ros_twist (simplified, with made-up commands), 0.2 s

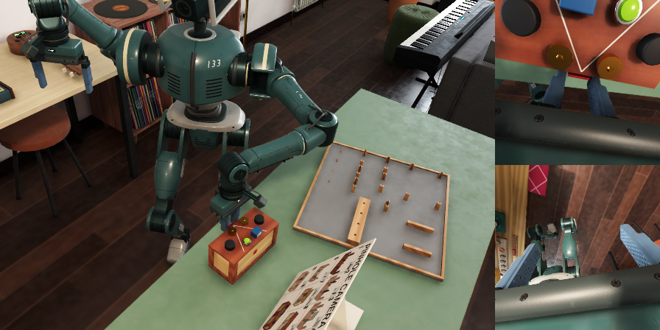R 393 -276 395, 0 0 -100, 0 -100 0, 110. L 517 176 88, 0 0 -100, 82 -57 0, 30. Base. Camera 1289 248 976, -76 -4 -65, -11 99 7

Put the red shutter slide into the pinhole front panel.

right_twist: {linear: {x: 0.000, y: 0.000, z: 0.000}, angular: {x: 0.00, y: 0.00, z: 0.00}}
right_gripper: {position: 0.110}
left_twist: {linear: {x: 0.000, y: 0.000, z: 0.000}, angular: {x: 0.00, y: 0.00, z: 0.00}}
left_gripper: {position: 0.040}
cmd_vel: {linear: {x: 0.000, y: 0.000}, angular: {z: 0.00}}
